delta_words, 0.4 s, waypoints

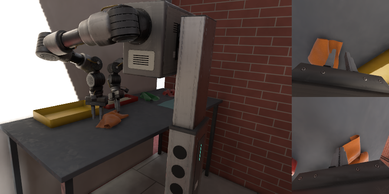R -164 421 1266, 18 89 -43, 69 -42 -58, 2. L -249 395 1054, 1 100 3, -99 1 15, 29. Base. Camera 448, 1 25 97, 100 -4 0

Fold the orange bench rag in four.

R right 0 tipaway 0 close 2 L right 2 down 28 near 1 tipnear 1 cw 3 tipright 2 close 1 B500500500
